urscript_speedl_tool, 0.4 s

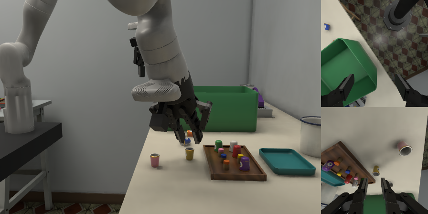R 59 167 587, 30 87 39, -87 8 49, 31. L -27 65 957, 1 100 -8, -80 6 60, 85. Camera 232, 0 19 98, 100 0 0

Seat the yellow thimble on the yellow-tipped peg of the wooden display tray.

speedl(in_tool([0.008, 0.002, 0.001, -0.08, 0.05, 0.23]), a=5) # right
rq_move(162) # right
speedl(in_tool([0.000, 0.000, 0.000, 0.00, 0.00, 0.00]), a=5) # left
rq_move(0) # left
